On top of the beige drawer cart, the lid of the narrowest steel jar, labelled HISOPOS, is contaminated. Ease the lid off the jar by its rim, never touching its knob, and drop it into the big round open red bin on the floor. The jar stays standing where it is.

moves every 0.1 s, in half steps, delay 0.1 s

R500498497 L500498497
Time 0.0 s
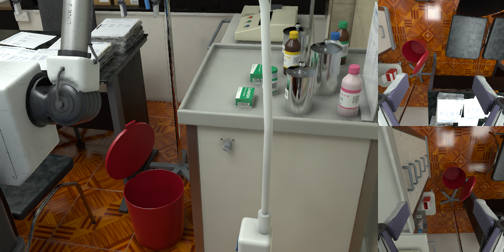C532 R455612587500600500403500522096e438541512 L334613615500600500403500522096e317541539

R509500492497496497500
R527502483491492492500
R546506473485486487500
R559508466480482484500
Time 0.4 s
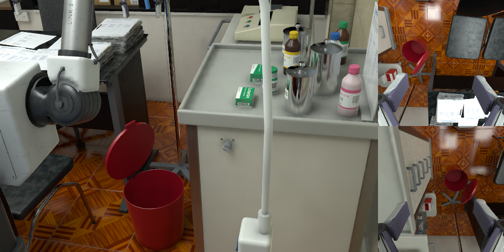C532 R458613586503600496402504519096e439541512 L334613615500600500403500522096e317541539

R566508461476480483500
R571508457474478481500
R572508456473476483500
R574508457471476482500
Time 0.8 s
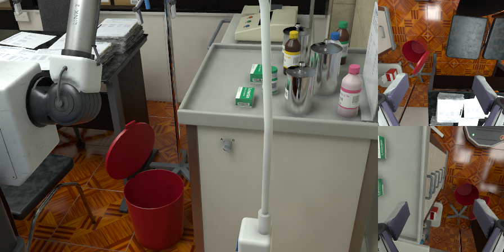C532 R471615579515597482401516504096e444543513 L334613615500600500403500522096e317541539

R573508459471476482500
R574508457471474482500
R571508457470474483500
R572508456470474483500
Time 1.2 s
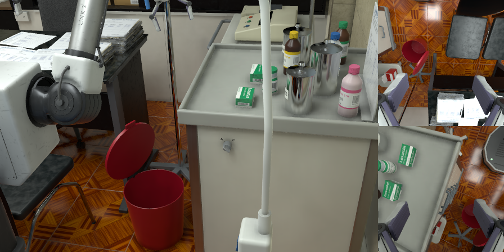C532 R485617571529590468405525483096e450545514 L334613615500600500403500522096e317541539

R574508457470474483500
R574508457471474484500
R573508459470474486500
R573506459470472486500
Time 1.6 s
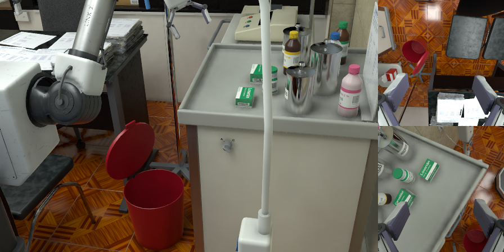C532 R500618563544580458412529463096e456547514 L334613615500600500403500522096e317541539

R573506459470472486500
R574506457470472486500
R574508457470474486500
R575508458470474486500
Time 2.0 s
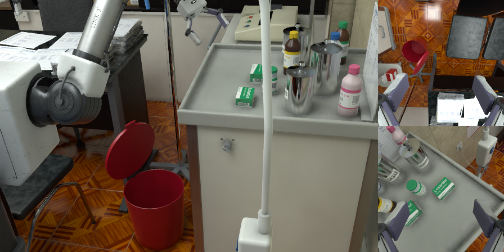C532 R514620556558567453423526442096e464549512 L334613615500600500403500522096e317541539

R574508460473472486500
R575506458473472486500
R575506458473472486500
R575508458471472484500
